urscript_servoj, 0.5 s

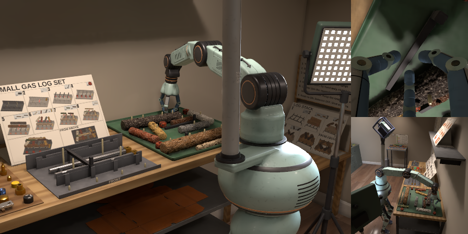R joints 15 70 37 4 63 155, 700 -176 43, 10 2 -99, -98 -14 -10, 32, tips 0 -24 146, 21 12 146, -21 12 147. Torso joints 317. Base. Camera -848 1095 636, 73 -62 -30, -64 -77 3
servoj([0.2593, 1.2131, 0.6529, 0.0716, 1.1062, 2.7108])
rq_move(198)
set_thumb([0.000, -0.024, 0.146])
set_index([0.021, 0.012, 0.146])
set_middle([-0.021, 0.012, 0.147])
set_torso([0.317])
set_base([0.000, 0.000, 0.0000])

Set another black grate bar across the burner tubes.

servoj([0.2521, 1.2568, 0.6440, 0.0658, 1.0734, 2.7122])
rq_move(197)
set_thumb([0.000, -0.023, 0.147])
set_middle([-0.020, 0.012, 0.147])
set_base([0.000, 0.000, -0.0001])
